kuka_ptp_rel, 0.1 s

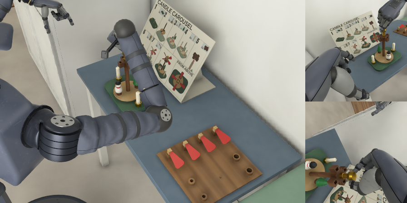R joints 66 28 -41 104 62 -85 -27, 584 -84 1004, 44 -12 -89, 27 96 1, 10, tips 13 27 124, 16 60 126, 6 45 63, -10 43 56, -22 41 51. L joints 61 46 -29 89 97 -84 -2, 560 215 1032, -15 -41 -90, -74 66 -17, 59, tips 15 3 125, 15 -97 125, 6 -44 74, -10 -40 66, -22 -39 60. Torso joints 596. Base. Camera -324 -739 1838, 61 36 -71, 50 -87 -1

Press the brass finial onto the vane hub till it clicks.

R: PTP_REL {A1 0.10, A2 -0.05, A3 0.00, A4 -0.02, A5 0.03, A6 -0.08, A7 0.06}
R: GRIP(0.0)
R: SET_thumb({thumb_x -1.6, thumb_y 0.1, thumb_z -0.1})
L: GRIP(58.8)
